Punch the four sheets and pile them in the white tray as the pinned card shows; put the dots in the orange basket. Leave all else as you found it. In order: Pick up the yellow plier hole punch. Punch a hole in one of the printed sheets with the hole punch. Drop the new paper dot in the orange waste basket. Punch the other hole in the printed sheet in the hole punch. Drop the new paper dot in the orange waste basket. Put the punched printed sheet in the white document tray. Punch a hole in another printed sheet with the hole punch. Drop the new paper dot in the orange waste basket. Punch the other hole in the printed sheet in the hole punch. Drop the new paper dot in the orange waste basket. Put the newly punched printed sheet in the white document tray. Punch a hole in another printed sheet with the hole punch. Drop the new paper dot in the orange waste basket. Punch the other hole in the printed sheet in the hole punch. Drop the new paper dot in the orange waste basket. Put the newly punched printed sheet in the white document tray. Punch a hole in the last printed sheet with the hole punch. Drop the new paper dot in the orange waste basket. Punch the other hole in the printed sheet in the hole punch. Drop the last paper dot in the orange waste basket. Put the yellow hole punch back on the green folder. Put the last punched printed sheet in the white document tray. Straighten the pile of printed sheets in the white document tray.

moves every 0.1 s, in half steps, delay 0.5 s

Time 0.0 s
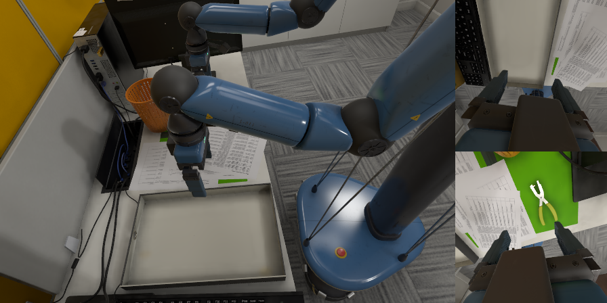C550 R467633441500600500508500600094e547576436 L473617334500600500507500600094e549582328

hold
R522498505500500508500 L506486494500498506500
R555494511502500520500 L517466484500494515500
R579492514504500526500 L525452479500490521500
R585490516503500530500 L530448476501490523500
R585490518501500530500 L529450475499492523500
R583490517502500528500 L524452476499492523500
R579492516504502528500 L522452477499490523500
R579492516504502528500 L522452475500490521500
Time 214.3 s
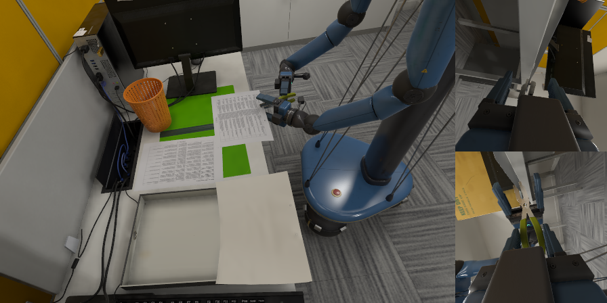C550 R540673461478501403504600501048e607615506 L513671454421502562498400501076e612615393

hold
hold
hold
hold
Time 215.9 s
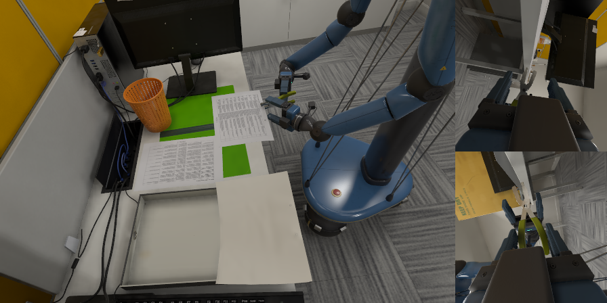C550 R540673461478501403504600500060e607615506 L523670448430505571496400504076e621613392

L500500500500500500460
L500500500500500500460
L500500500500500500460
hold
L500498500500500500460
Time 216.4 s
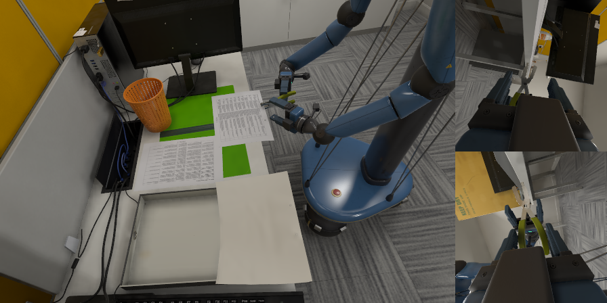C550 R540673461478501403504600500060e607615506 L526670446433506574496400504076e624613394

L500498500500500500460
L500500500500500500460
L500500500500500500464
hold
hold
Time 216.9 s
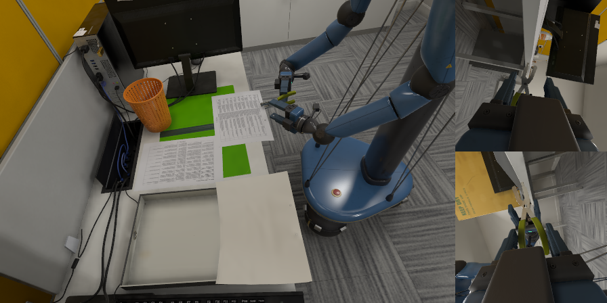C550 R540673461478501403504600500060e607615506 L526670446433506574496400504052e624613394

hold
hold
L502496501496502501500
L505480506477512508500
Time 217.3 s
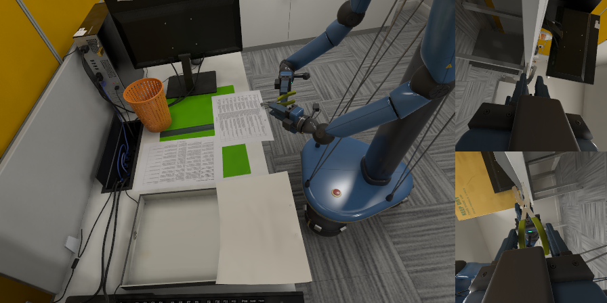C550 R540673460478501403504600500060e607615506 L526670446433506574496400504014e624613394

L508462509456520514500
L508454507447522517500
L508454507444524518500
L505456506444524518500
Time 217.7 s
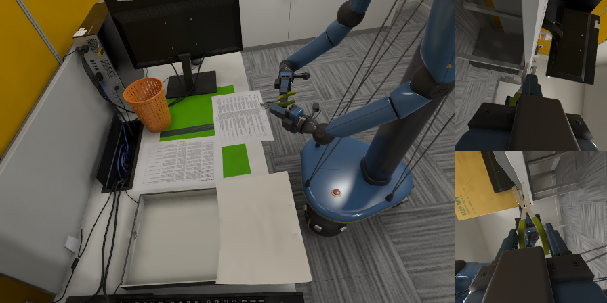C550 R540673460478501403504600500060e607615506 L526670446433507574496400506000e624613394

R502500501 L493456502445522517500
R506502502 L464458495445514515500
R513502504 L431462487447506515500
R525500506 L408466480452500514500
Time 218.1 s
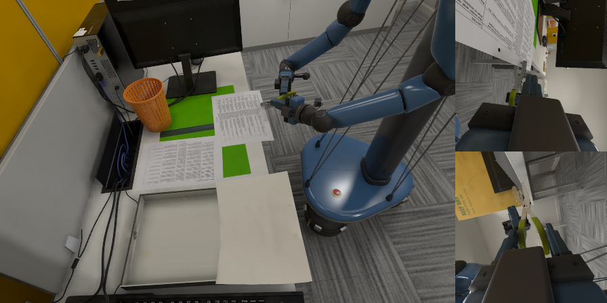C550 R540673461478501403504600500060e606615506 L527662448442525578509407537000e631611393

R536498507 L398468477454496515500
R539496508499498498500 L396468478454496513500
R538496507 L396468478456496514500
R524498505 L396466477458494514500
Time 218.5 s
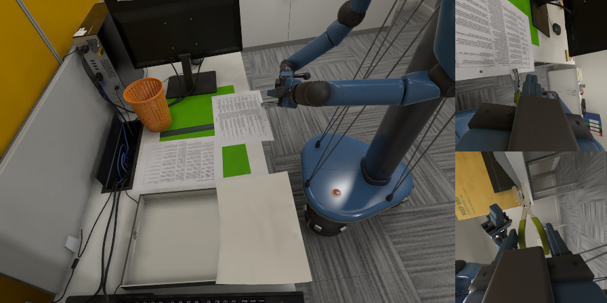C550 R541674461478501403504600500060e607615506 L522652448448551569525432569000e632611391

L398466477459494512500
R500498500 L397466481465496512500
L394464484472496510500
L395466487481498509500
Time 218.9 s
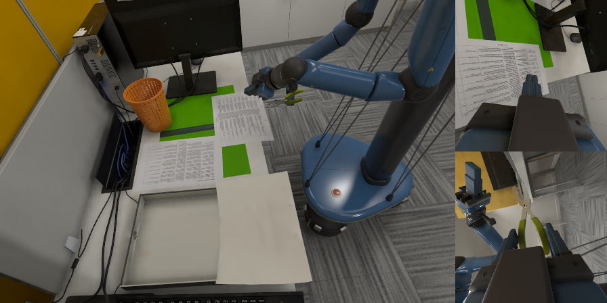C550 R548673463478501402505600500060e614615505 L500645443441566547529463588000e614615394

L397464489491498508500
L398464492498498508500
L397464494500500506500
L397466494500500506500
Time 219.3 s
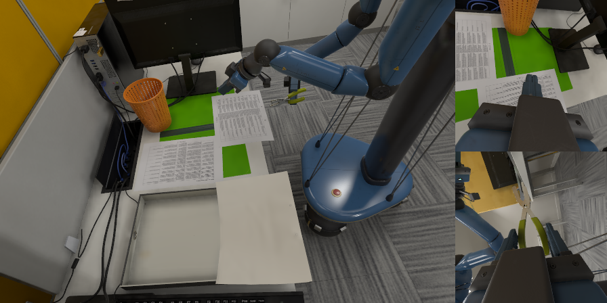C550 R550673463478501402505600500060e617615504 L477637438433570525528492596000e593615400

L399468496502500507500
L405476502503500505500
L412484507
L423492514501500502500
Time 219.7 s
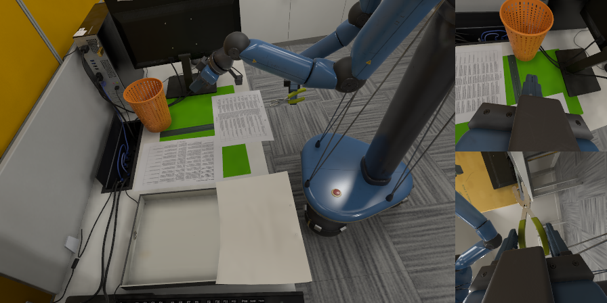C550 R550673463479501402505600500060e617615504 L453629435429568520527500596000e573610405

L430500518
L433506521
L439506521
L464504514
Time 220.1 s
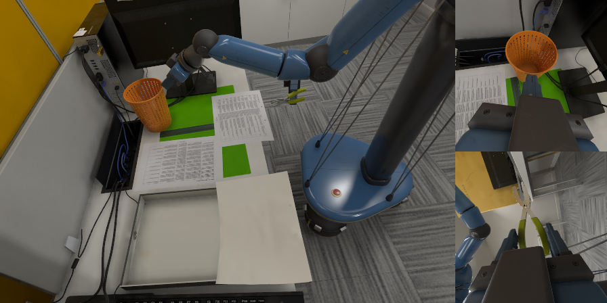C550 R550673463479501402505600500060e617615504 L431623434427565520527500596000e554600407

L490502505
hold
hold
hold
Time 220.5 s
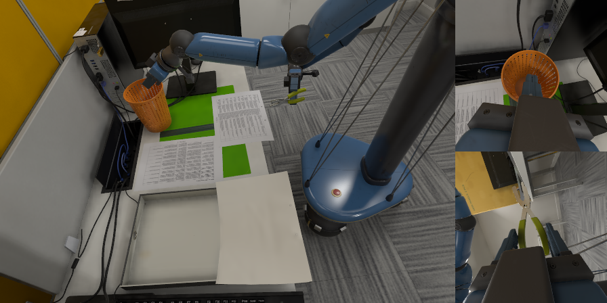C550 R550673463479501402505600500060e617615504 L415623438426564520527500596000e538587410

hold
L500502500
L502502501
hold
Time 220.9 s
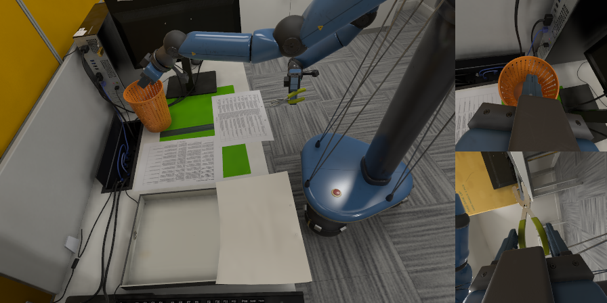C550 R550673463479501402505600500060e616615504 L412624439426564520527500596000e533581411

hold
hold
L500500500500500500536
hold
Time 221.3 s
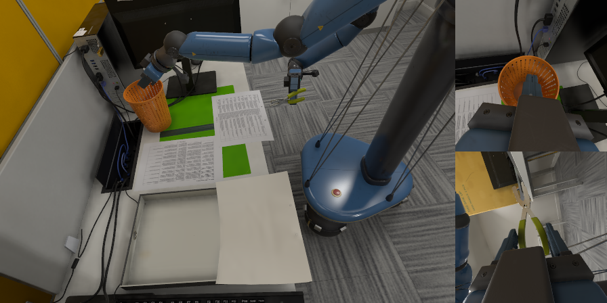C550 R550673463479501402505600500060e616615504 L412624439426564521527500596000e533581411

hold
hold
hold
hold
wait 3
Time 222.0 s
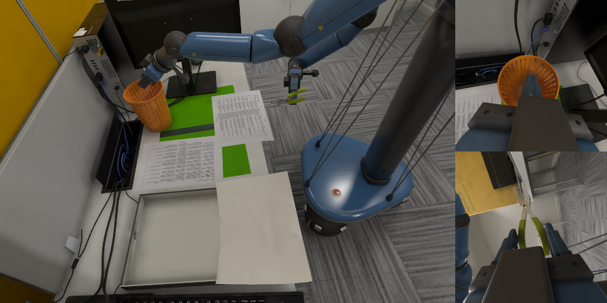C550 R550673463479501402505600500060e616615504 L412624439426564521527500596000e534582411

hold
L518500495
L553498485
L578498476
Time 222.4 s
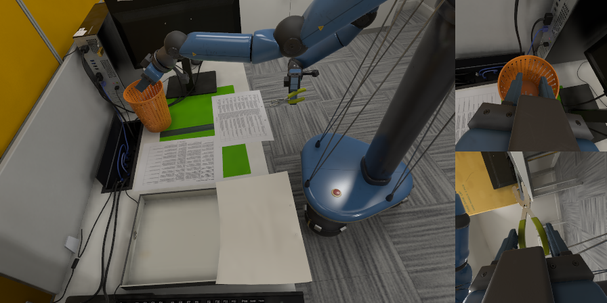C550 R550673463479501402505600500060e616615504 L412624439426564521527500596036e534582411

L592496474500500500500
L597500475499500498500
L600508482498498493500
L600516493499498489500
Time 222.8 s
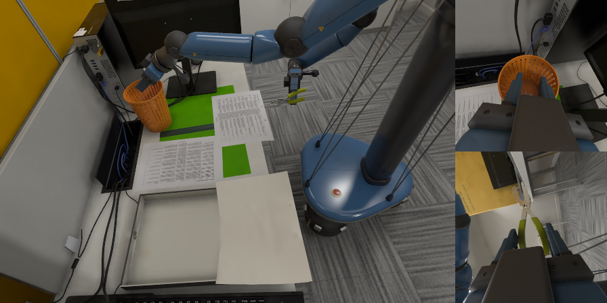C550 R550673463479501402506600500060e616615504 L415624438426564520527500596036e539588410

L601526504498498487500
L601532510495496482500
L600532514496494480500
L602532515496496480500
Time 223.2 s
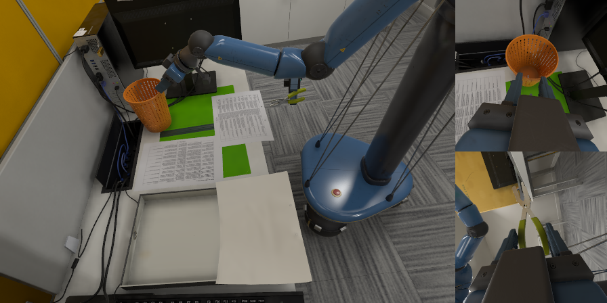C550 R550673463479501402505600500060e616615504 L433624434427565520527500596036e553600407

L602534515496496480500
L602534515496494480500
L602534515496496480500
L602532515496496480500
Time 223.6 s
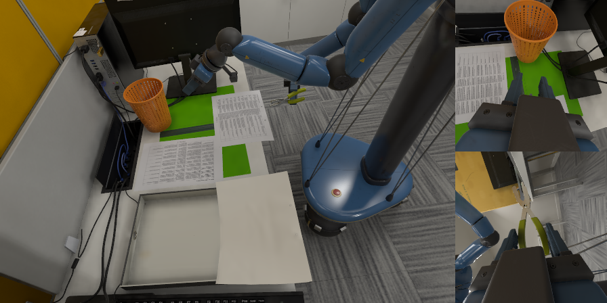C550 R550673463479501402505600500060e616615504 L458630435435574516524499597036e572610405

L602532515496496480500
L602532515496496480500
L602532515496496480500
L602532515496496480500
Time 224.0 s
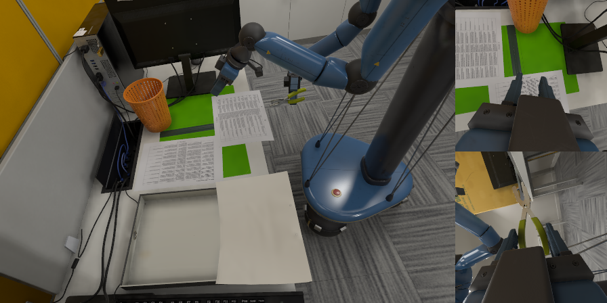C550 R550673463479501402505600500060e616615504 L481637438446583512520499598036e585613404

L603532513496494480500
L593530512495496482500
L554518508497498489500
L518506503
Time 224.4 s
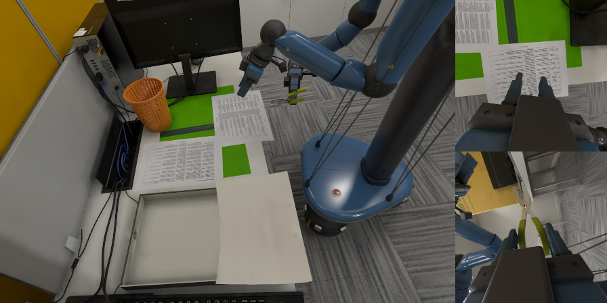C550 R550673463479501402505600500060e616615504 L503644442458590508517499599036e597615401

hold
R500500500
hold
hold
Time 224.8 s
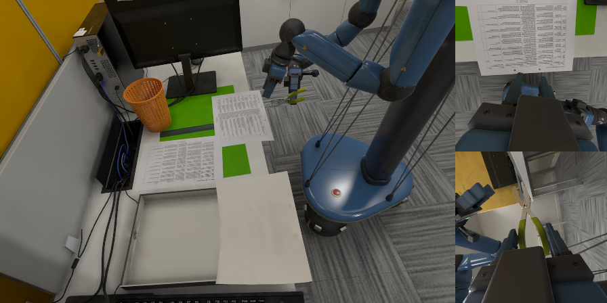C550 R550673463479501402505600500060e616615504 L524650444470595504514501599036e604615397

L500498500
hold
hold
R501500502 L500500500498504499524
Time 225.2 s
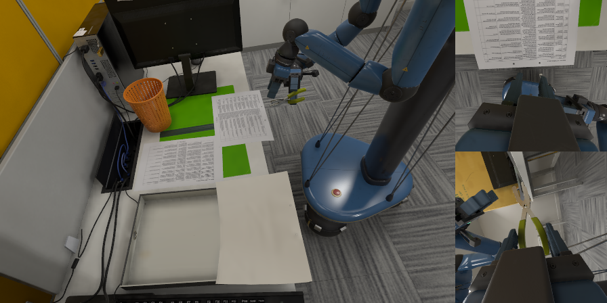C550 R550673463479501402505600500060e616615504 L524651445471596504513500599036e604615397

R508500521500504500500 L501504498486518506500
R513502540500508500500 L503510497474536515500
R517502547500510500500 L506512495469544518500
R517502547500510500500 L504512495468544517500
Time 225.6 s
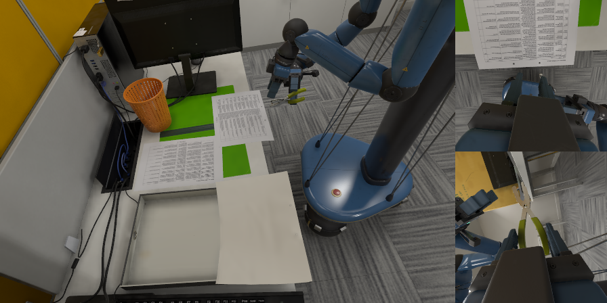C550 R550673463479501402505600500060e616615504 L524650445471596504513500599036e604615397

R518502545500508500500 L504510495468544517500
R517502547500508500500 L503510497469544518500
R517502547500510500500 L503512497469544518500
R517502547500510500500 L502510499468544517500
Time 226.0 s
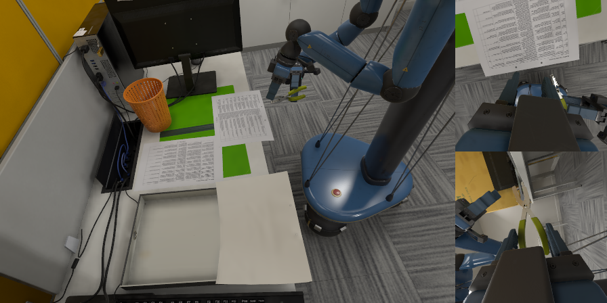C550 R552673469475501403505600499060e618615504 L525652444465593497531515594056e604615396

R517502547500508500500 L504510499468544517500
R516502545500508500500 L504510499469544518500
R508502528 L502510499469544518500
L500514500469542518500
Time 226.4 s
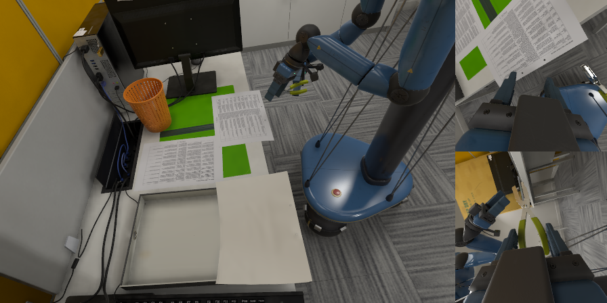C550 R556674481467501406505600499060e620615503 L525655443448585489558545568060e609615391

L496526499471534525500
L490540499477526533500
L482548499487516536500
L475548499494506534500
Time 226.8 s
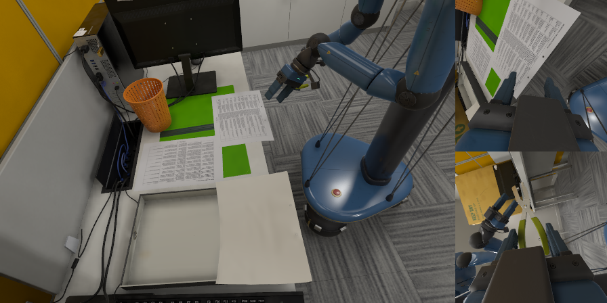C550 R559675490461501408505600499060e619615504 L526657443436576488568564537060e611614386

L471532499497502522500
L469514499500500513500
L468506496
L470504497501500504500
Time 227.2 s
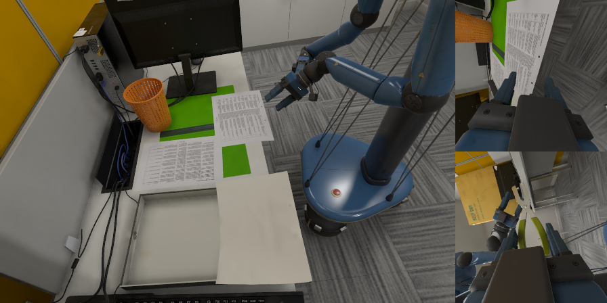C550 R559675490462501408505600499060e618615504 L524664443419558491558581506060e613614381

L482502499
L496500499
hold
hold
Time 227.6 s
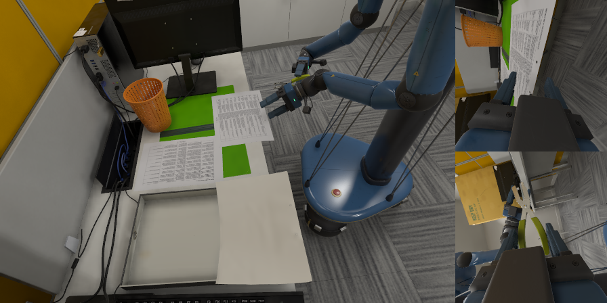C550 R559675490462501408506600499060e618615504 L517670442411545492545589504060e611614386

L500500500500500500460
L500500500500500500460
L500500500500500500460
L500498500500500500460
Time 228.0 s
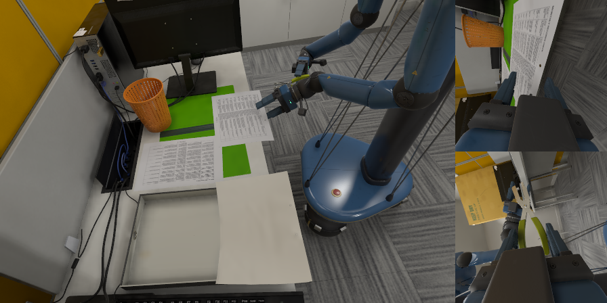C550 R559675490462501408505600499060e618615504 L514670442410544492544590504060e610615387

L500498500500500500460
hold
hold
hold
hold
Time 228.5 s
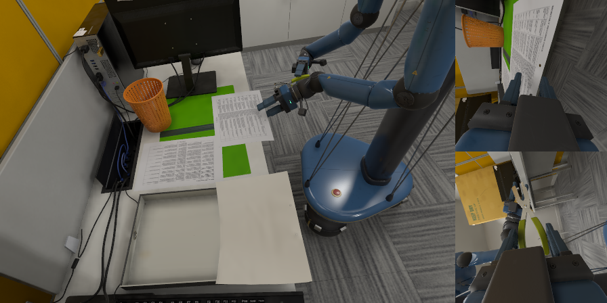C550 R559675490462501408505600499060e618615504 L514671442410544492544590504033e610615387

hold
hold
hold
L498496499499500498500
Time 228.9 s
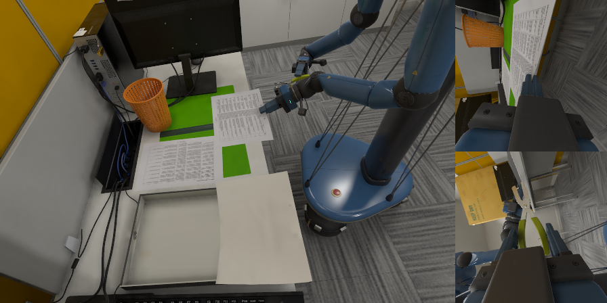C550 R559675490462501408505600499060e618615504 L514670442410544492544590504002e610615387

L490474497501498484500
L483448495502498467500
L478436495503500461500
L474432496503500461500
L468428494502500461500
L462428495501502463500
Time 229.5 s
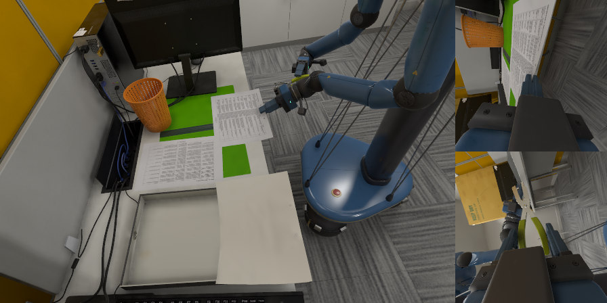C550 R559675490462501408505600499060e618615504 L514670442412546491546589504002e610615387

L454426492502500465500
L450426487502496465500
L445424481503492470500
L441424476504488474500
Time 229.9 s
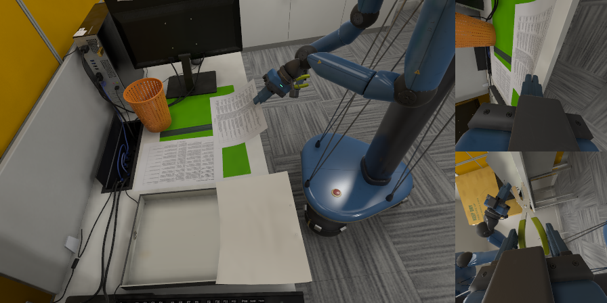C550 R559675490462501408505600499060e618615504 L509655441428570493569572507002e611615390

L437428466503482476500
L433434459505476478500
L430448447509468486500
L427460438511460491500
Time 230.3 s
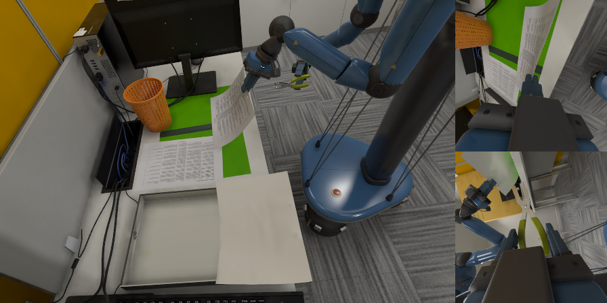C550 R559675490462501408505600499060e618615504 L498638438449586494586551510002e596615401

L425470431512454493500
L426476427514452496500
L429480426513452498500
L432480427513450498500
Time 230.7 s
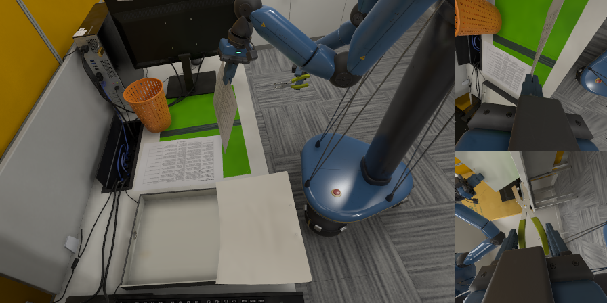C550 R559675490462501408505600499060e618615504 L484623430466594492590535525002e572609410

L443482426515450498500
L455484428515450498500
L468484427515448498500
L478486428515450500500
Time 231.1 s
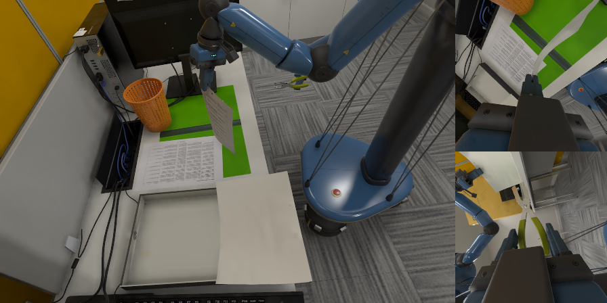C550 R559675490462501408505600499060e618615504 L468617414473596491577527558002e554601407

L488488429515450500500
L494490431515450500500
L498490432515450500500
L502490434515450500500
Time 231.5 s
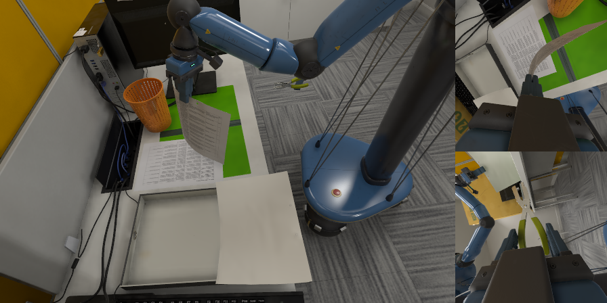C550 R559675490462501408506600499060e618615504 L456613397479597493549517586002e542592400

L504490432515448500500
L506492433515448500500
L510496432515450500500
L514496433514450502500
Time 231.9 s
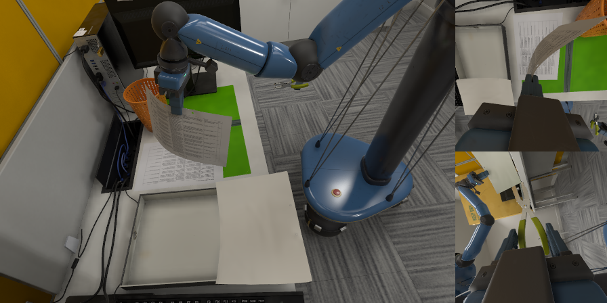C550 R559675490462501408505600499060e618615504 L454611382481598496513506599002e538588392

L517496432512448502500
L521496433512448502500
L524498434511450504500
L528500435511450504500
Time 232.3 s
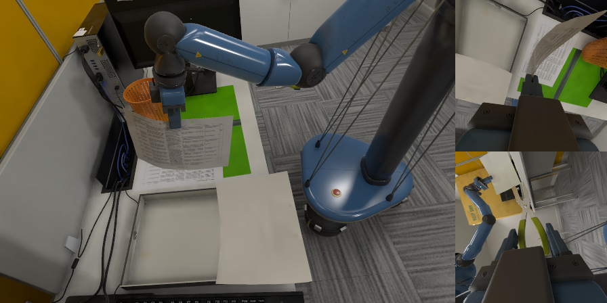C550 R559675490462501408505600499060e618615504 L455609367481598500473495596002e537586383

L528500435511448504500
L528500435511448504500
L529500434512448502500
L531502434512448502500
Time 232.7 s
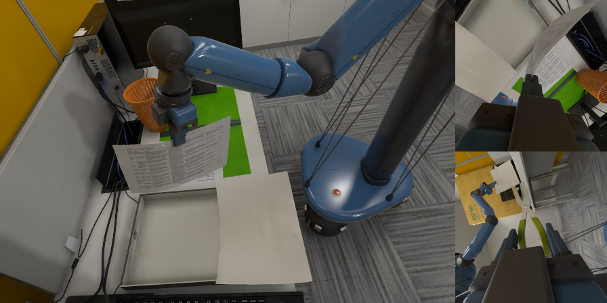C550 R559675490462501408505600499060e618615504 L459609352479598502438485577002e539586376

L535506440511450505500
L542510446510452507500
L545518455510460509500
L548530467507470512500
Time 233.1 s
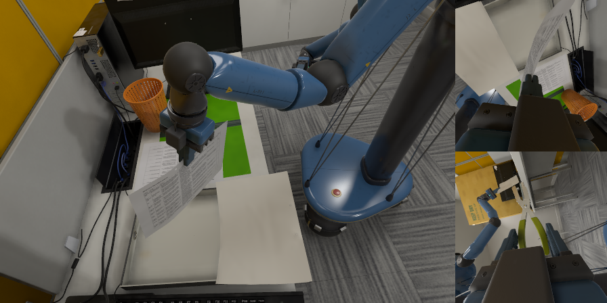C550 R559675490462501408505600499060e618615504 L466609338475597502414477546002e544588369

L548542481504482516500
L544552495502494521500
L544556499499498523500
L548556500499500523500
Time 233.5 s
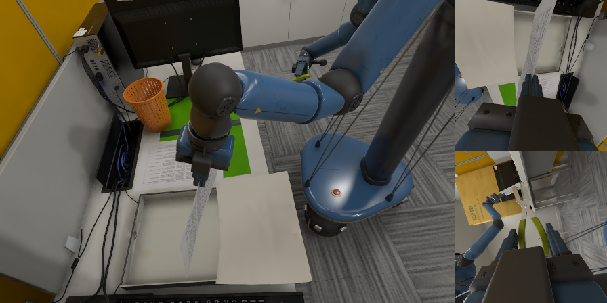C550 R559675490462501408506600499060e618615504 L474611325471596500405471509002e550591364

L552554501501500523500
L554552500501500525500
L554550500499500525500
L554548502499500525500
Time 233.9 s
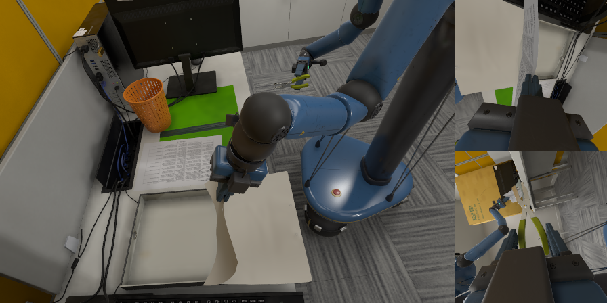C550 R559675490462501408506600499060e618615504 L485621321458591498409458498002e564601366

L552544501499500525500
L548538500499500523500
L546534500500500521500
L544532501500500521500
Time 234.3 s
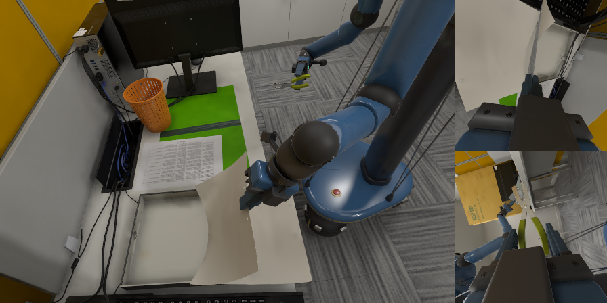C550 R559675490462501408505600499060e618615504 L496633322442581498419442498002e581610375

L542530500499500523500
L542530500500500521500
L544530501500500521500
L541528502500500521500
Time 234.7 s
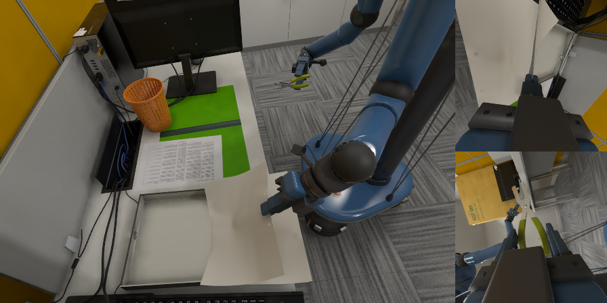C550 R559675490462501408505600499060e618615504 L509643322427568497432427498002e597615388

L523516499500500513500
L506504500
L500500500
hold
